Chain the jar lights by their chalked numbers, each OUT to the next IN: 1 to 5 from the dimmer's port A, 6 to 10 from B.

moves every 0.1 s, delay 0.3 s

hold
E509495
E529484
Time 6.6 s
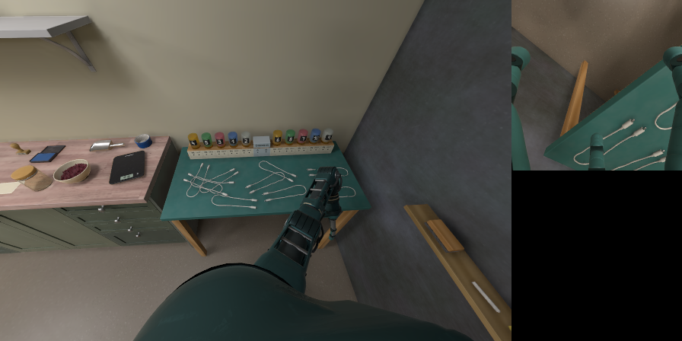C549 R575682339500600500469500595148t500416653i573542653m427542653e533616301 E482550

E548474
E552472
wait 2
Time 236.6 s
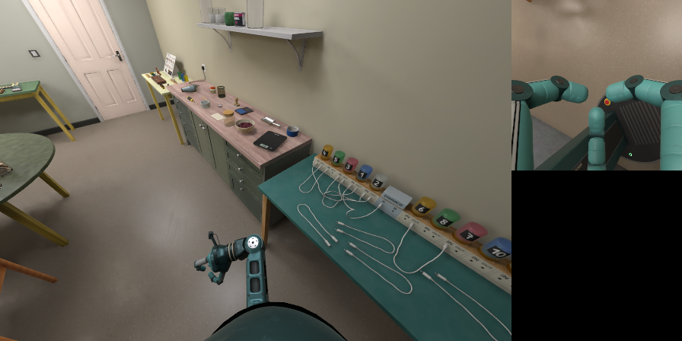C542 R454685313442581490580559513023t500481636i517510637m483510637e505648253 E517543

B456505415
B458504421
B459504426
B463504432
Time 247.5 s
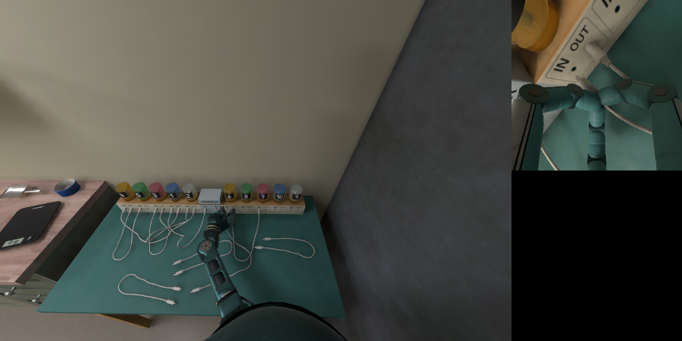C542 R465687373517570570513568428000t500496633i509505638m491505638e492645265 E517543

hold
hold
hold
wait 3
R501498503493502501500
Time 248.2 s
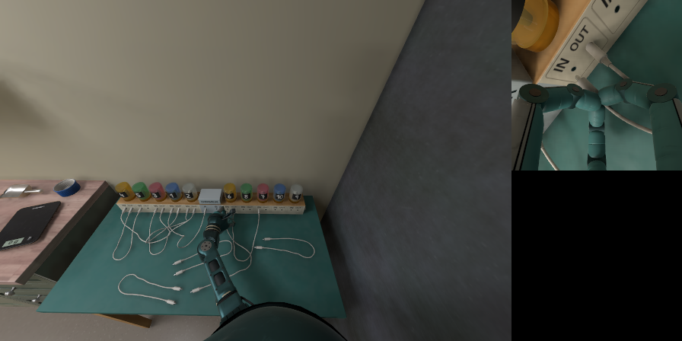C542 R465687373517570570513568428000t500496633i509505638m491505638e492645265 E517543

R502497505487504501500
R500497506489502500500
R500500504
R500500505499500500500
R500499505
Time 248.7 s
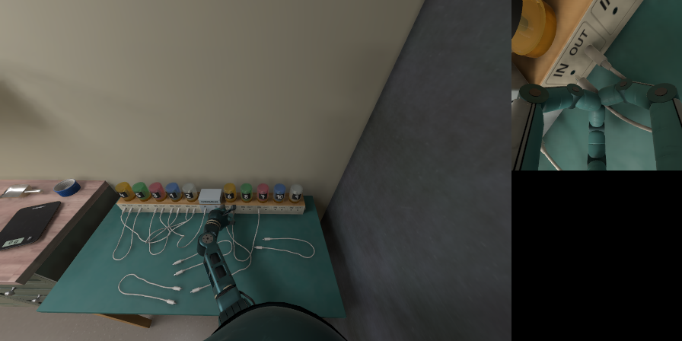C542 R465686374518578559511558420000t500496633i509505638m491505638e490643269 E517543

R500499506
R500500507
R500499510
R501498512
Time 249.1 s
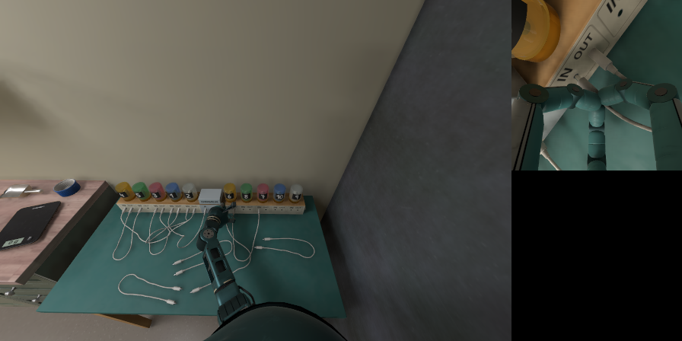C542 R465686376518579559510558419000t500496633i509505638m491505638e490643271 E517543

R501498513
R500499512
hold
hold
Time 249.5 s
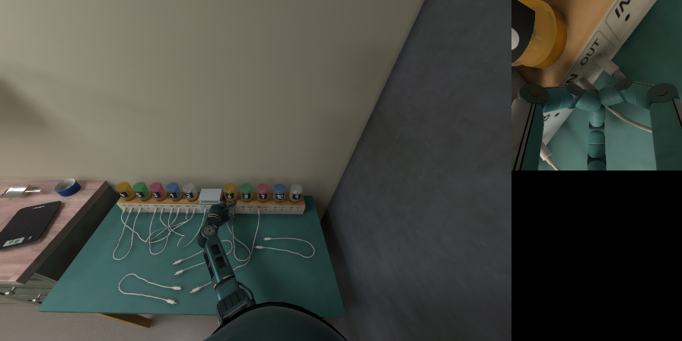C542 R466687379518579558510558419000t500497633i509505638m491505638e489642275 E517543

R500498507
R500498503
R500498502
Rm528484468
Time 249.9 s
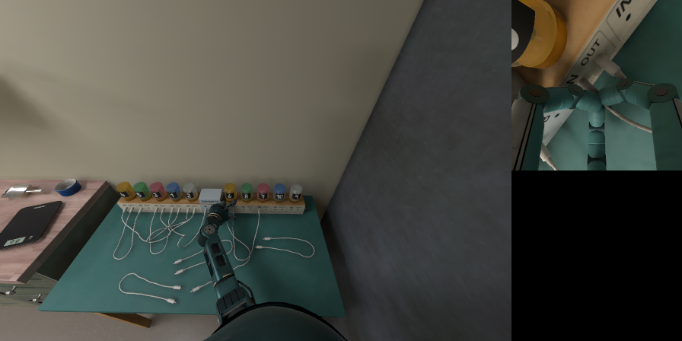C542 R466687380518579559510558419000t500497633i509505638m491505638e489642275 E517543

hold
hold
R501499501t500513489i474485472m526485472
R501499500t500502496i486492485m514492485
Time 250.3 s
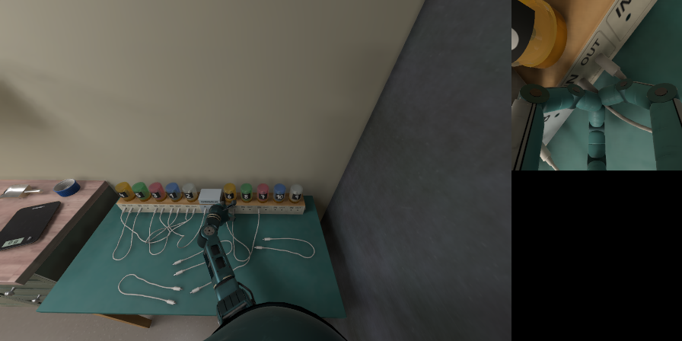C542 R466687379518579559510558419000t500497633i509505638m491505638e489642274 E517543

R500499499t500489503i501501496m499501496
R500499498t500484504i508504498m492504498
R500498496i509505500m491505500
R500496494t500491502
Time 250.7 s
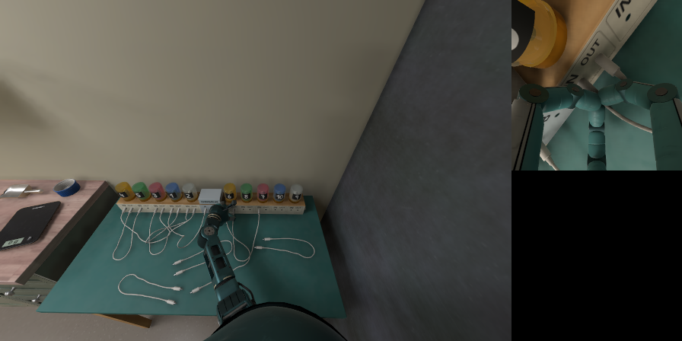C542 R466686378518579559510558419004t500491633i510506636m490506636e489642273 E517543

R500492493t500494501i503502501m497502501
R500490491t500499500
R500485487i499500500m501500500
R499483483
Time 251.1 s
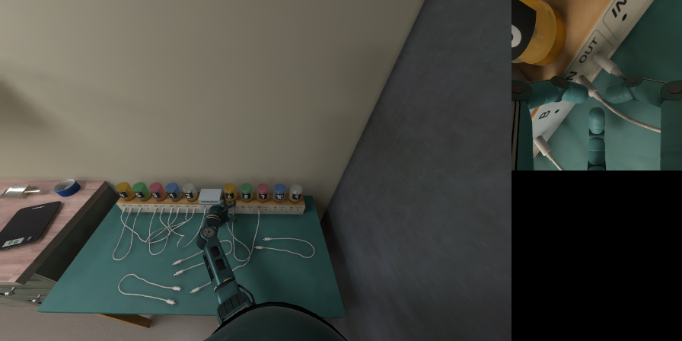C542 R466685376518579559510558419024t500480636i517510636m483510636e490643271 E517543

R498488484503496501500t500501500
R498495488506492502500
R497500488508488502500
R495500485509485503500
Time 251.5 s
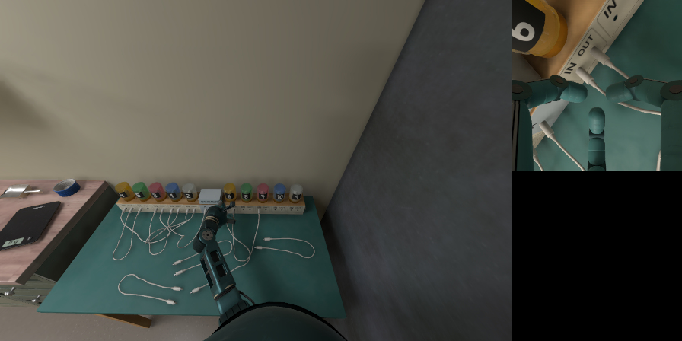C542 R465679370516578561512560421023t500480637i517510636m483510636e492645265 E517543

R494502480509483503500
R493503478509482503500
R493505477507481503500
R492506476505481503500
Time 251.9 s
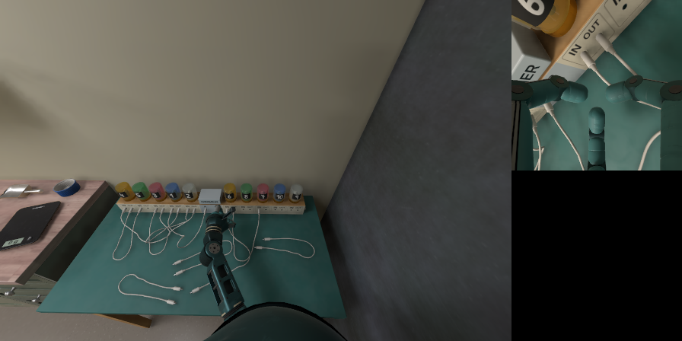C542 R462679364500570571524569432022t500481637i517510636m483510636e500648254 E517543

R492505475504480502500
R492505475503480502500
R493504475502480501500
R493504474501480500500
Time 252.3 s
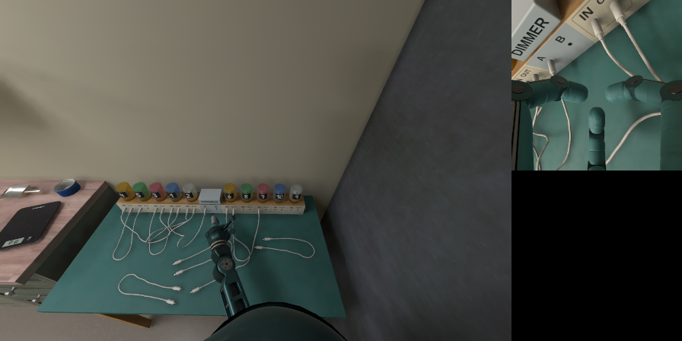C542 R459680354478563574538575447022t500481637i517510636m483510636e506648243 E517543

R493504473500480500500
R493502474499480499500
R494501474498480499500
R494501474498479498500
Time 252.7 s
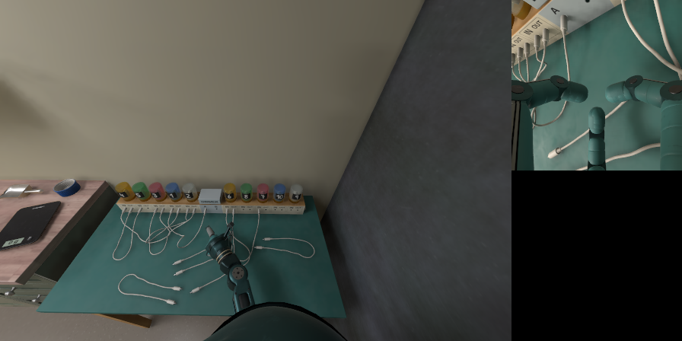C542 R455682343457562566551577461022t500481637i517510636m483510636e508648236 E517543

R495502474497480498500
R496501474497480497500
R496501474496480497500
R497501475496480496500
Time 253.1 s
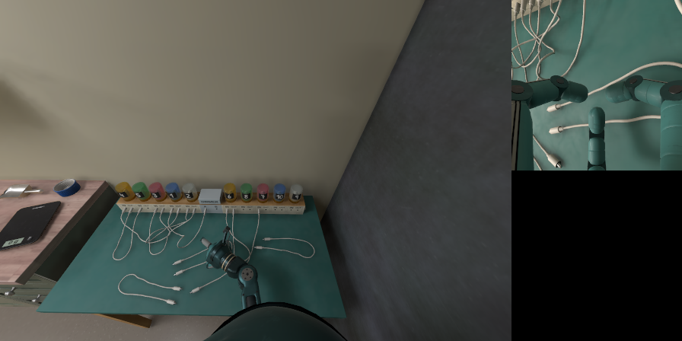C542 R452683332442565550562574475022t500481637i517510636m483510636e507648234 E517543

R498501476496480496500
R498501476496481496500
R499502477496481496500
R499501478496481496500
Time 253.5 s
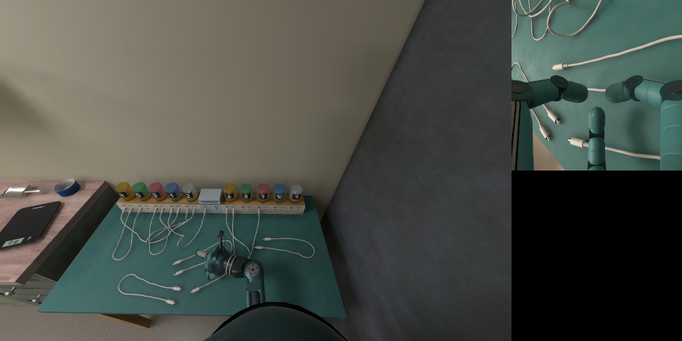C542 R451683321435570529571570491022t500481637i517510636m483510636e506648237 E517543

R500501479496480495500
R500502479495480495500
R500501482495481495500
R500501485496482495500
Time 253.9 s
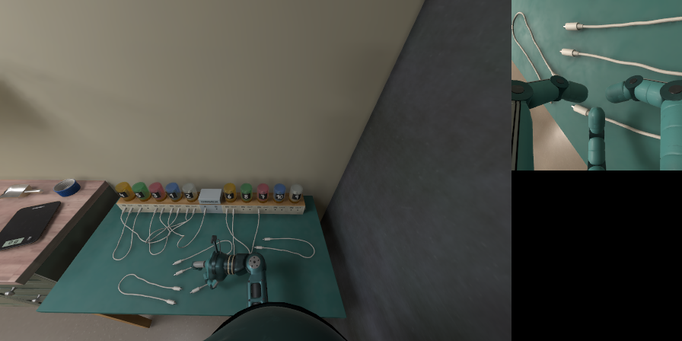C542 R451684310435575507576565507022t500481637i517510636m483510636e505648242 E517543

R500501488497484496500
R500502492497486496500
R499501495498490497500
R499501497498493498500
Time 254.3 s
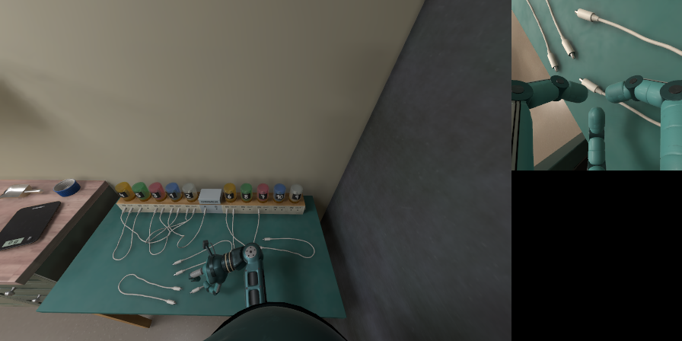C542 R451685303442580485576560525022t500481637i517510636m483510636e505648249 E517543

hold
hold
hold
R494506497500498500500
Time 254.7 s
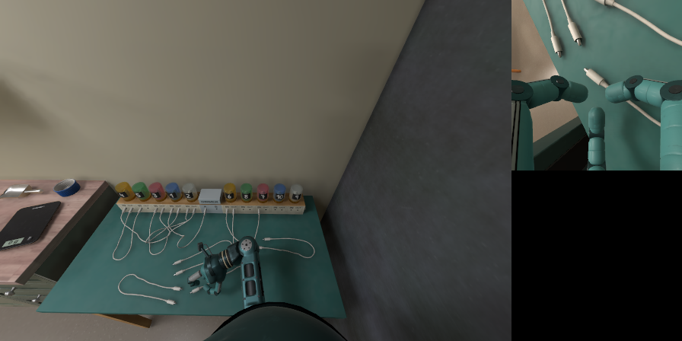C542 R451685301445581478575559530022t500481637i517510636m483510636e504648254 E517543

R488512495500497500500
R486515495501496500500
R489514496501497500500
R494513497500498500500
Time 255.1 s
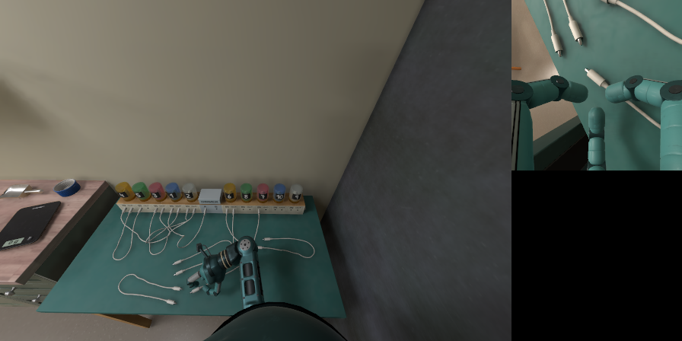C542 R448688300446581476574559532022t500481637i517510636m483510636e503648255 E517543

R498511498
R500510500
R500509500
hold
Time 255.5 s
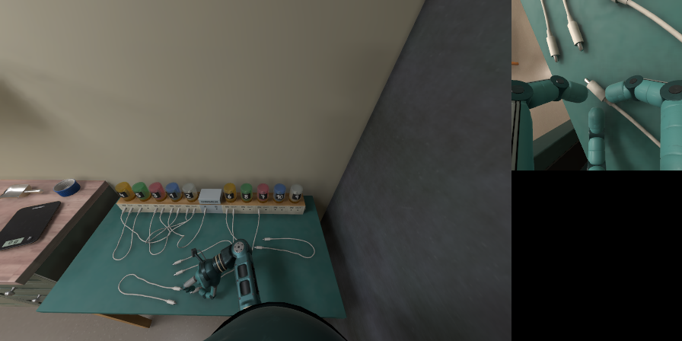C542 R445693299447581475573559535022t500481637i517510636m483510636e503648256 E517543

R500505500t500503500i498499500m502499500
Rt500505500i496498501m503498501
hold
Rt500504500i496498500m503498501
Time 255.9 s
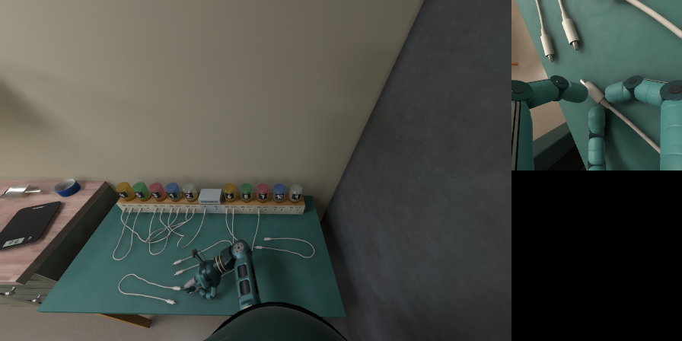C542 R445695300447581475573559535021t500481637i516509636m484509636e502648257 E517543

Rt500504500i496497500m504498500
Rt500504500i496498500m504498500
Rt500504500i496498500m504498500
Rt500500499i499500500m499500500
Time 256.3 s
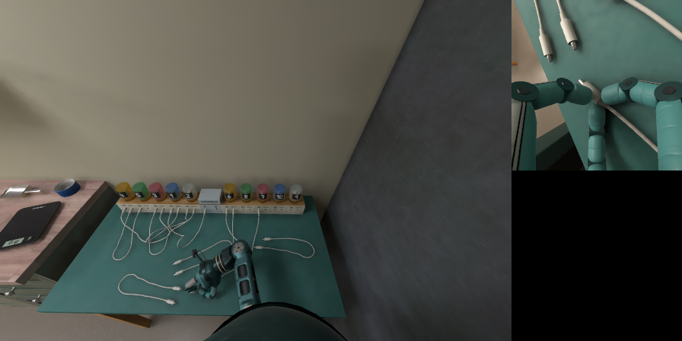C542 R445695299447581475573558535010t500487637i512507636m488507636e502648256 E517543

Rt500505496i492496493m507496494
Rt500502499i495497496m504498497
R500503499i494497496m505497497
R500499499i493496495m506497496
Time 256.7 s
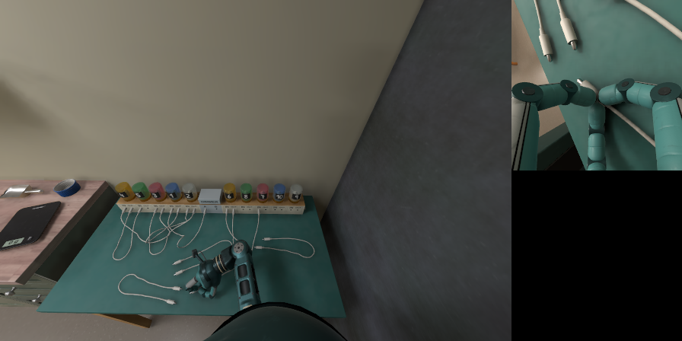C542 R445695299447581475573559535006t500491634i510506637m489506636e502648256 E517543

R499493499t500501500m507496495
R499487500t500502500i492496494m508496495
R500482500i492496493m508496494
R501478500t500504497i491495493m508495494
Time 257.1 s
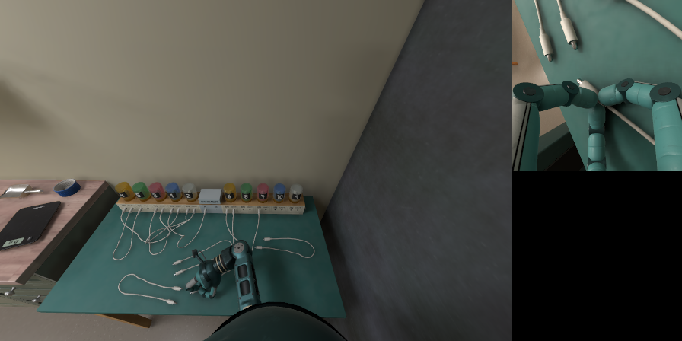C542 R445694299447581475573559535005t500491635i509505637m489506636e503648255 E517543

R501477499t500504498i491495493m509495494
R500485499t500504498i490494493
R499494500t500504498i490494492m510494493
Rt500505498i488493491m511493492
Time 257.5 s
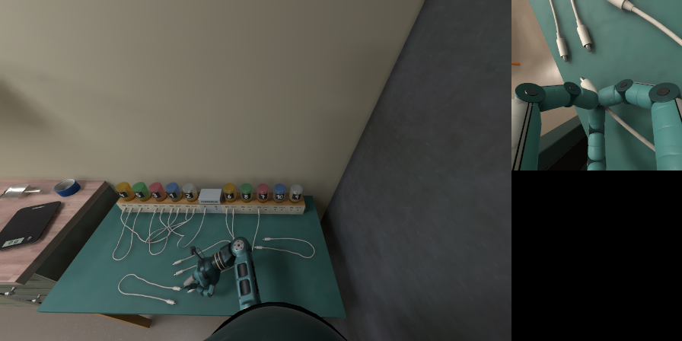C542 R446684299447581475573559535002t500494633i509505636m490506636e503648255 E517543

Rt500505497i488493490m512493491
Rt500506496i487492489m513493490
R500500503501502500500i486492488m514492489
R499500507501506501500
